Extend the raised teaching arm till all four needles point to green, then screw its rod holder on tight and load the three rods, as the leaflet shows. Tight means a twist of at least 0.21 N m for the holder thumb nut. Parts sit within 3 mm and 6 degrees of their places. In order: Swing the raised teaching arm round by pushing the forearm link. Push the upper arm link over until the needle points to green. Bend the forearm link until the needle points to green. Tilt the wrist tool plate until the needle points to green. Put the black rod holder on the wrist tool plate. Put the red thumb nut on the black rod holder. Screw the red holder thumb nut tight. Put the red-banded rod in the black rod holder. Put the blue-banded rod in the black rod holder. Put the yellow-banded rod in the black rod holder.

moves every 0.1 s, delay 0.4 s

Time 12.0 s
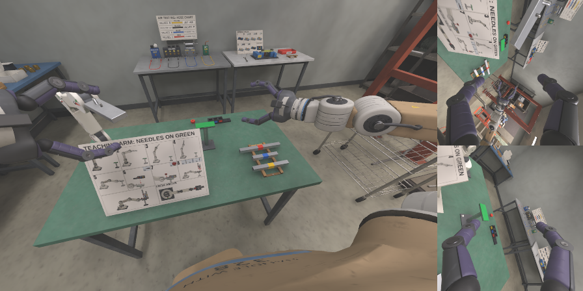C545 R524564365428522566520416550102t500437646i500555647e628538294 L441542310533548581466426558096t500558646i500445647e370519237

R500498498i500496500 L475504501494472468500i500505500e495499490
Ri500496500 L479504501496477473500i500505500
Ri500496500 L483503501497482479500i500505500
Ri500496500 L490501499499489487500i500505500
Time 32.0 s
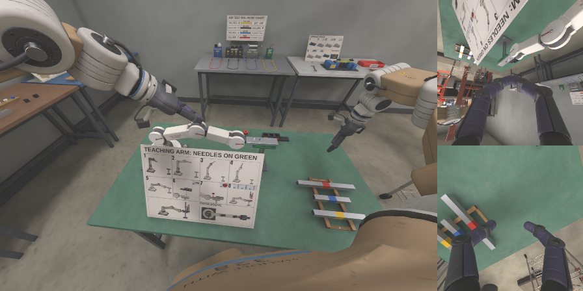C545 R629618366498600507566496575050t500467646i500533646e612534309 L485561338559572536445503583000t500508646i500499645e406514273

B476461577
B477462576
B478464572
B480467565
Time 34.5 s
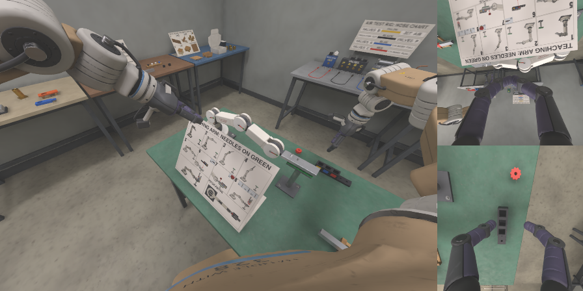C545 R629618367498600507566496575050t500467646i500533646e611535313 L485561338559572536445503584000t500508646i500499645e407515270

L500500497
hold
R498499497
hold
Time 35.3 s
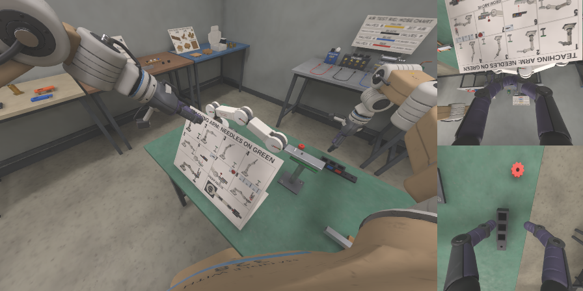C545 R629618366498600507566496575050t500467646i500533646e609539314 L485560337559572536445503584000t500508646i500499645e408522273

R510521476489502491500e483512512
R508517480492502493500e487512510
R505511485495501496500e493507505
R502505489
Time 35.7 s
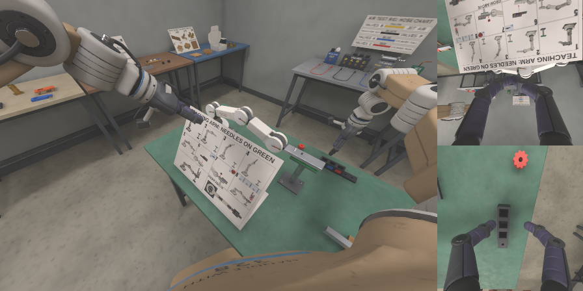C545 R631622362502600502567497574050t500467646i500533646e609541314 L485561337559572536445503584000t500508646i500499645e408522273

hold
hold
hold
hold
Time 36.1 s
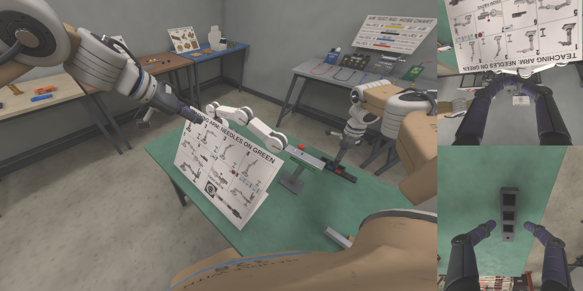C545 R636630354512599489569500573050t500467646i500533646e606544316 L485561337559572536445503584000t500508646i500499645e408522272

hold
R498497496
R497497495
hold
hold
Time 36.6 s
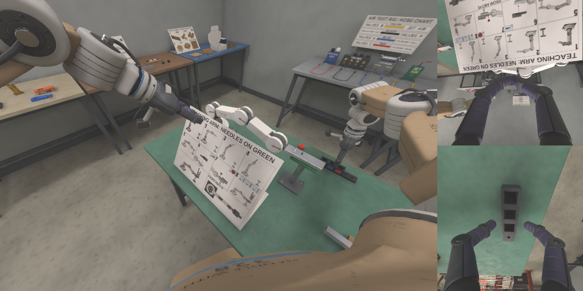C545 R636630354512599488569500573050t500467646i500533646e606544316 L485561337559572536445503584000t500508646i500499645e408521272

hold
R501510495t500502500i500498500
R503521493499501499500t500507499i500491499
R502521494t500504499i500495499
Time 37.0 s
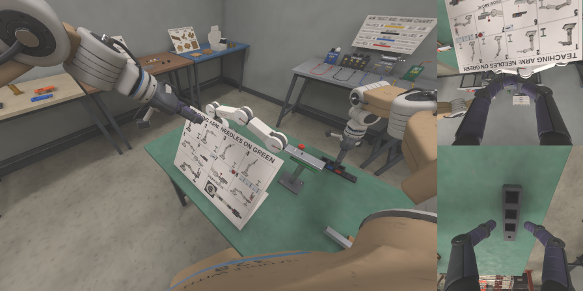C545 R636630354512599488569500573050t500467646i500533646e608543315 L485560337559572536445503584000t500508646i500499645e408522273

R501515495t500499500i500501500
R500507496
hold
hold
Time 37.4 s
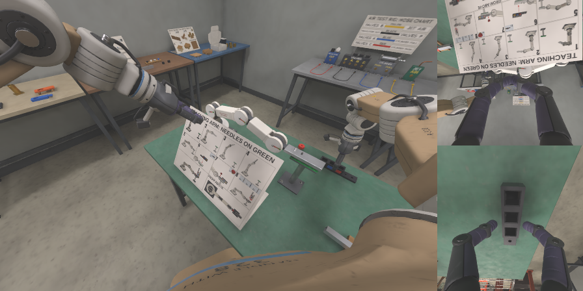C545 R637637352513598487569501572042t500470646i500529646e605547316 L485561337559572536445503584000t500508646i500499645e408522273

hold
R498497496t500505500i500495500
hold
Rt500505500
Rt500505500i500496500
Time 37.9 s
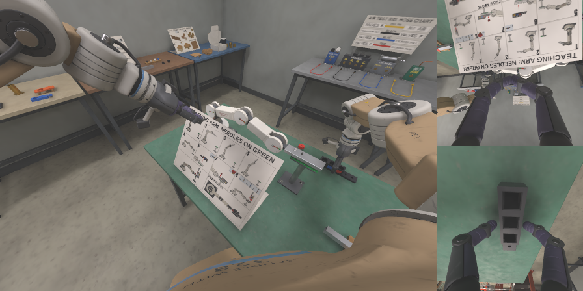C545 R637640352513598487569500572047t500468646i500531646e603551317 L485560337559572536445503584000t500508646i500499645e408522272

Rt500505500i500496500
Rt500505500i500496500
Rt500505500i500501500
R498496497t500505498i500492498
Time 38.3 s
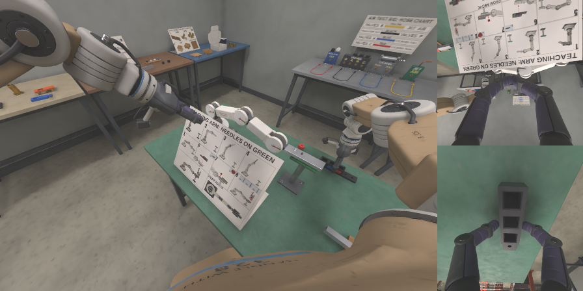C545 R637640352513598487569500572039t500472646i500528646e604550316 L485561337559572536445503584000t500508646i500499645e408521272

R498488497t500517493i500475490
R498479496t500526487i500459479
R498474496t500529485i500457476
R498476496i500457477
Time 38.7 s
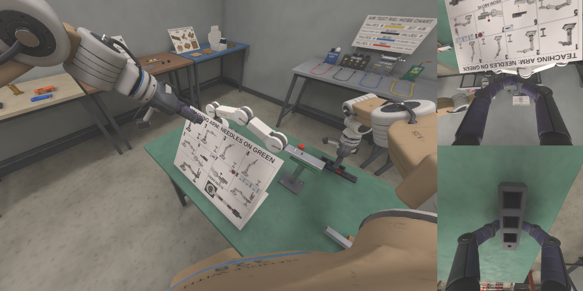C545 R637640352513598487569500572032t500477646i500525647e604550316 L485561337559572536445503584000t500508646i500499645e408522272

R498485496t500528486
hold
hold
R499497497
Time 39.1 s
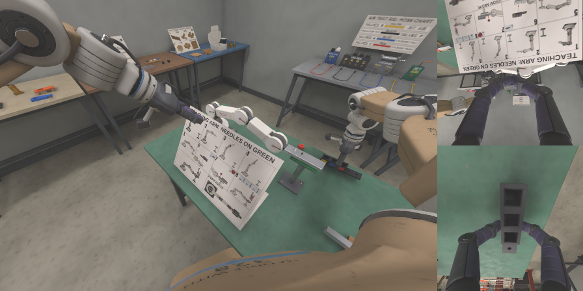C545 R637633352513598488569500572027t500480645i500523646e607545315 L485560337559572536446503584000t500508646i500499645e408522272

hold
hold
B500500499
B500500493
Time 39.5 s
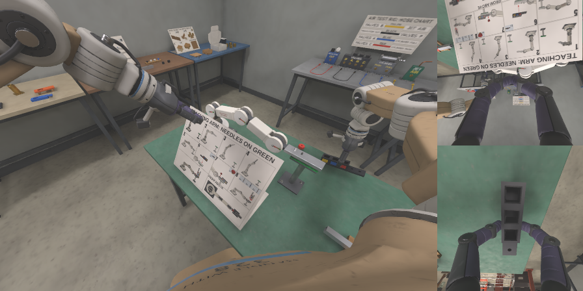C545 R637630352513598487569500572027t500480645i500524646e608544314 L485561337559572536445503584000t500508646i500499645e408522272

B500500480
B500501465
B501501453
B501501443
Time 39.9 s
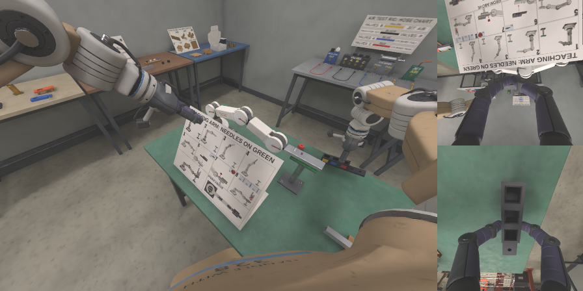C545 R637630352513598487569500572027t500480645i500524646e608543315 L485561337559572536445503584000t500508646i500499645e408522272

B501501434
B501501429
B501501426
B501501430
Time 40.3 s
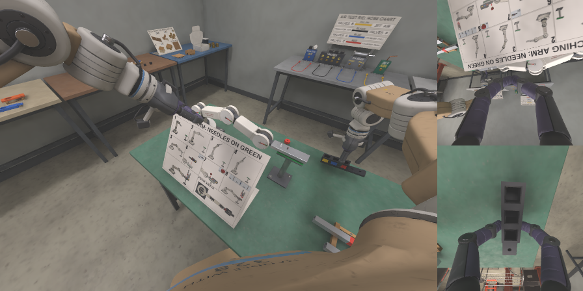C545 R637630352513598487569500572027t500480645i500523646e606544317 L486560337559572536445503584000t500508646i500499645e407521270

B501502433
B500501442
B500501451
B500501464
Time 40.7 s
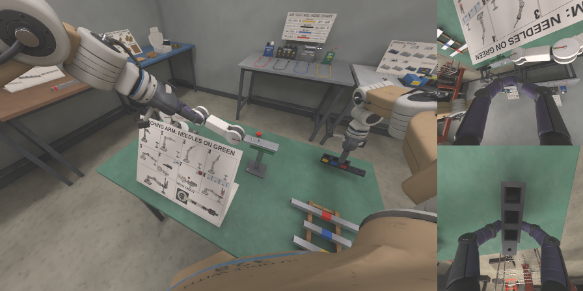C545 R637630352513598487569500572027t500480645i500523646e606543317 L485561337559572536445503584000t500508646i500499645e407521270

B500500479
hold
hold
hold
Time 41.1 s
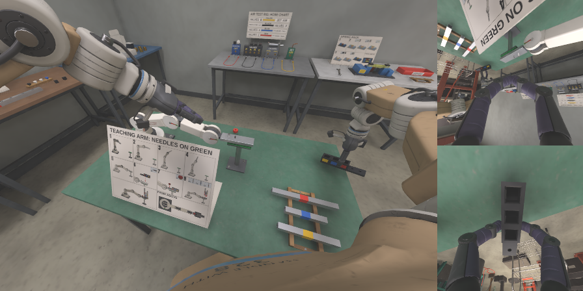C545 R637630352513598487569500572027t500480645i500523646e607543316 L485561337559572536446503584000t500508646i500499645e407522271

hold
hold
R489493498
R478487499500499500500
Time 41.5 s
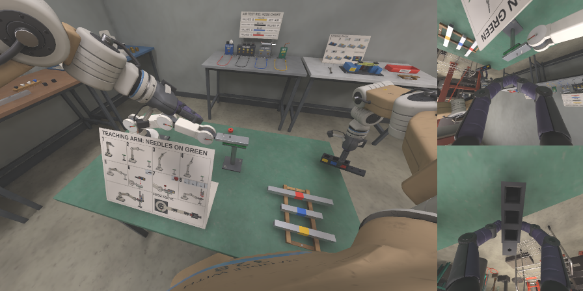C545 R637630352513598487569500572027t500480645i500523646e608543314 L485561337559572536445503584000t500508646i500499645e408522272

R467480500500492501500e507482495
R458476501499484503500e502476497
R452474502497470506500e498477502
R450473501496458508500e494479503
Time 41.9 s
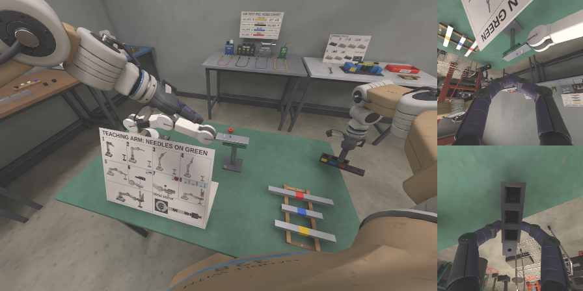C545 R634628352513598487569500572027t500480645i500523646e609543314 L485561337559572536445503584000t500508646i500499645e408522272

R452472502497451509500e492479504
R456474502497449509500e490481505
R459476501498449509500e489484506
R461478501498449509500
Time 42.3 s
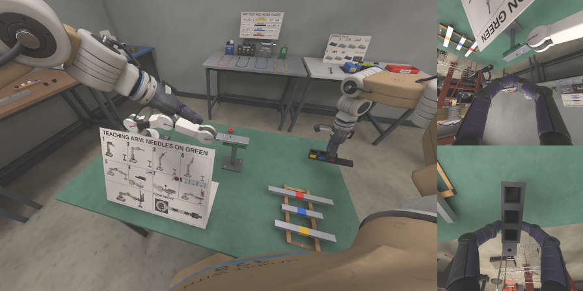C545 R616619354511599490541505591027t500480645i500523646e612534311 L485561337559572536446503584000t500508646i500499645e408522273

R464480502499450508500e488484505
R463479502501449507500e487482505
R464479501501449507500e486483505
R465481501501450506500e486487505
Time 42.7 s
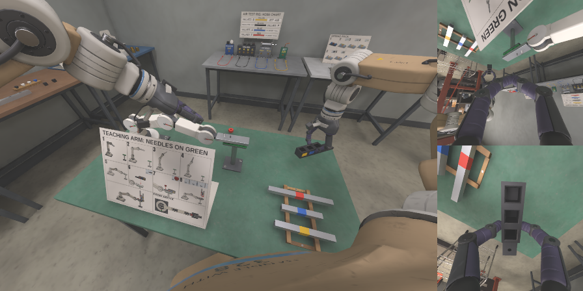C545 R598609356505600493467509594027t500480645i500523646e610525312 L486560337559572536446503584000t500508646i500499645e408521272

R464481502503449506500e485487505
R463481502504450506500e484486505
R462481501504450505500
R460481501505448505500
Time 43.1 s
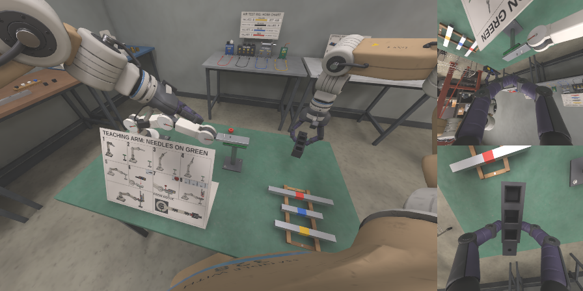C545 R582601357500600495410502544027t500480645i500523646e606519313 L486561337559572536445503584000t500508646i500499645e408522273

R456482502506448505500
R454483503506450504500
R449485503507452503500
R444488504507455503500
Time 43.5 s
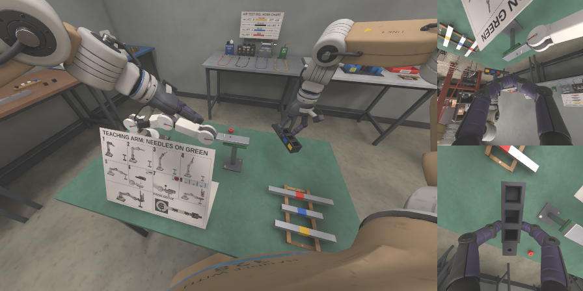C545 R566594359494600499405494469027t500480645i500523646e600512315 L486561337559572536445503584000t500508646i500499645e408521273

R447495503505471502500
R452501503503485501500
R463503502
R474501501
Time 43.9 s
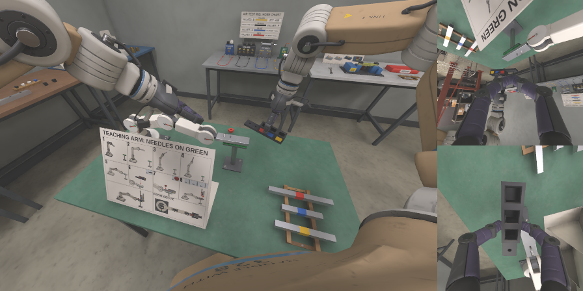C545 R545587361489599502452496413027t500480645i500523646e589507317 L486561337559572536445503584000t500508646i500499645e409521273

R487500499
R496499498500500501500
hold
hold
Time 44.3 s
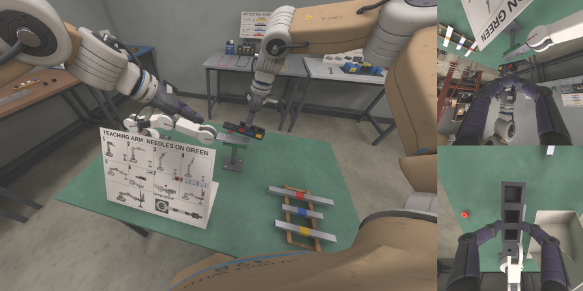C545 R527588363487599502471498404027t500480645i500523646e574506321 L486561337559572536445503584000t500508646i500499645e409521272

hold
R499498498
hold
R500498499
